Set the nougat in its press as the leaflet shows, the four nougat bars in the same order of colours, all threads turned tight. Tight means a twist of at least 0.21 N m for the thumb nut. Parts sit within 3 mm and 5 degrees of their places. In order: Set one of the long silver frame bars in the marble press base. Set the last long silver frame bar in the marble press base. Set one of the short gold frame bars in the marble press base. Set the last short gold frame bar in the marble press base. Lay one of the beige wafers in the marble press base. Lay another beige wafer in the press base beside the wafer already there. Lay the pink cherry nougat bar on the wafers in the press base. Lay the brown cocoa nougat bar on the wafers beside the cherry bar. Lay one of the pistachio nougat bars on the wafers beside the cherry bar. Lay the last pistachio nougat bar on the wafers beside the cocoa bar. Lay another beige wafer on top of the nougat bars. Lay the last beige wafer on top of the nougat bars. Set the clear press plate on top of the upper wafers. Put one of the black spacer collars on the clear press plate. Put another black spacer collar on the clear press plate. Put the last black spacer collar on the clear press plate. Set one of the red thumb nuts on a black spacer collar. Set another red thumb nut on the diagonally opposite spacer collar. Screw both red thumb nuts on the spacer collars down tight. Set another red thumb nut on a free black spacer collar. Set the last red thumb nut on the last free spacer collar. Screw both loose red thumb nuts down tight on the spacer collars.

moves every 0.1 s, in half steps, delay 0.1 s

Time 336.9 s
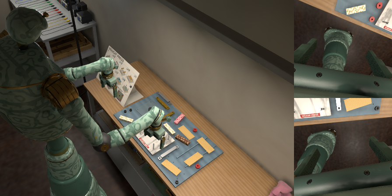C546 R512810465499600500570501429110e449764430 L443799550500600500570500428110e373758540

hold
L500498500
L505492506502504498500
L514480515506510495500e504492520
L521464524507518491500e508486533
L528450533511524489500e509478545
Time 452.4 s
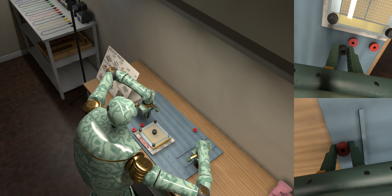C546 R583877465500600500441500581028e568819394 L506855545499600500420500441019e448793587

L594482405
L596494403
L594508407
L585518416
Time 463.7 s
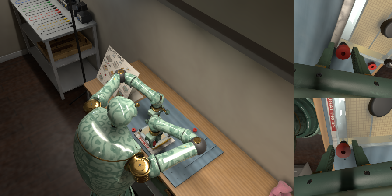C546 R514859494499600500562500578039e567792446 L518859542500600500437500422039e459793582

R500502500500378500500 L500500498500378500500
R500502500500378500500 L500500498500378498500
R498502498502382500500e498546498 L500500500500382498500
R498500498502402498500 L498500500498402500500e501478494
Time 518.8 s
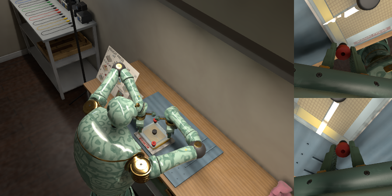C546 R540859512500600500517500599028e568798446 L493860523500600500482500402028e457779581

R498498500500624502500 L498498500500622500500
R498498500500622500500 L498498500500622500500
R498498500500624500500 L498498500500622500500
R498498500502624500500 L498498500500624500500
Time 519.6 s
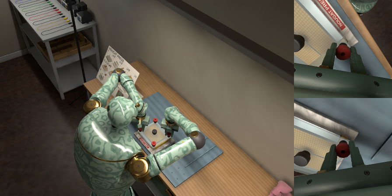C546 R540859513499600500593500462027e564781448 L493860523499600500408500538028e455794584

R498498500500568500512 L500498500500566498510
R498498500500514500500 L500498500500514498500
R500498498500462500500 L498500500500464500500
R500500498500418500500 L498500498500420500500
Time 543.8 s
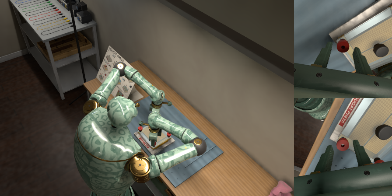C546 R514852494500600500515500599044e568792446 L519853542499600499484499401047e460775578

R502514498 L498514500
R504528498 L498528500
R504534498 L498532500
R502528498 L498526498
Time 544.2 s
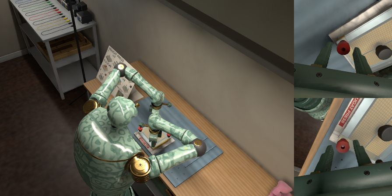C546 R514855494500600500515500599044e568795445 L518856542499600500484499401047e460777578

R498516498 L498516498502500498500
R498506500500500500500
hold
R500500498500500500474 L500498500500500500471
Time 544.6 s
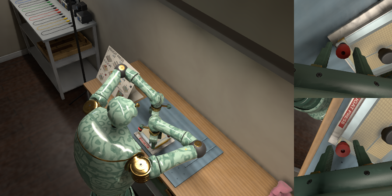C546 R514859494500600500515500599044e568798445 L518860542500600500484500401047e461779579

R500498498
hold
hold
R500498500500502500500 L500500500500502500500
R500498500500520500500 L500500502500518500500
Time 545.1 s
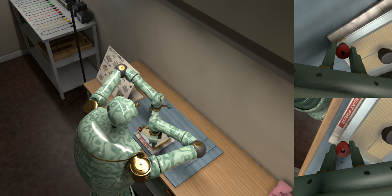C546 R514860494500600500515500599028e568798445 L518860542500600500484500401029e461779579

R500498500500538500500 L500500502500538500500
R498498500500550500500 L498500502500550500500
R498498500500548500500 L498500502500548500500
R498498500500532500500 L498500502502530500500
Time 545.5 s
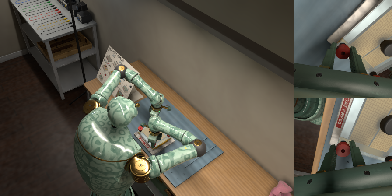C546 R514860494500600500539500592030e568795446 L518860542500600499460499408029e461781579

R500498500 L498500502502512500500
hold
hold
R500498500500516500500 L500500502500516500500
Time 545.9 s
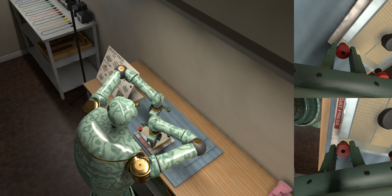C546 R514860494500600500547500588029e568794446 L518860542500600500452500412027e460783580

R500498500500532500500 L500500502500532500500
R500498500500540500500e500492498 L500498502500538500500
R500498500500536500500 L498498502502536500500
R500498500500522500500 L498498502502528500500
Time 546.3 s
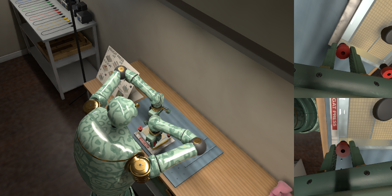C546 R514859494500600500565500576028e567792446 L518860542500600499436499423027e460784580

R498498500500508500500
hold
hold
R498498500500502500517 L500498502500504500517
hold
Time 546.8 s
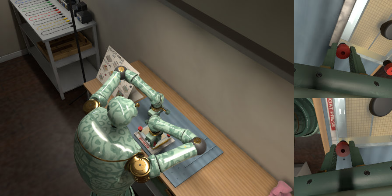C546 R515859494500600500570500572027e567792446 L518860542500600500430500428027e460785581

hold
L498500500
hold
hold
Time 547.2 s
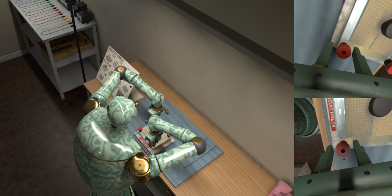C546 R514859494500600500570500571044e567791446 L518860542500600499429499429044e460785581

R500490500 L498490498
R500474500 L500472498
R500454498 L498452500
R502440498 L496434502
R519440490 L480432516
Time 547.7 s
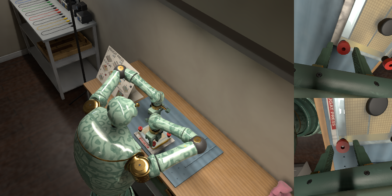C546 R515854494500600500570500571044e567787445 L518854542500600500429500429044e459782580

R549452474 L454444539
R578466461 L432466562
R599478451 L420482575
R611488446 L425494567502500502500
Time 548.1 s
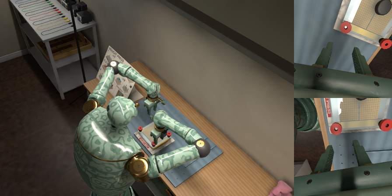C546 R524844489500600500570500571044e569781433 L510843550500600499429500429044e447776584

R616494443 L443500549
R616498443 L467500528
R612500443
R593502453 L496500502
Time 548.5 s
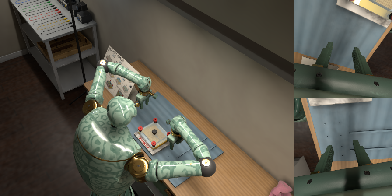C546 R548842478499600501570500571044e572786410 L498842560500600500429500429044e431779588

R567502466
R536502482
R515502492
hold
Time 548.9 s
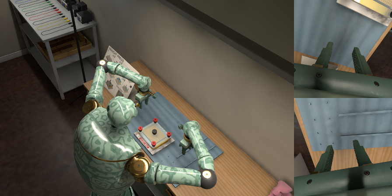C546 R563842471499600501570500571044e571789399 L498842561500600500429500429044e431779588

hold
hold
hold
hold
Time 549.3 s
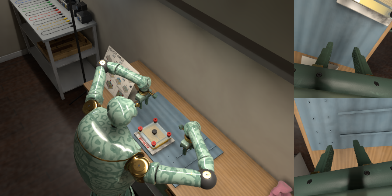C546 R563843471500600500570500571044e571789399 L498842561500600500429500429044e431779588

hold
hold
hold
hold
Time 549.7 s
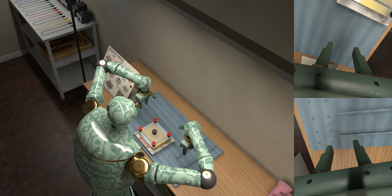C546 R563843471500600500570500571044e571789399 L498842561500600500429500429044e431779588

done
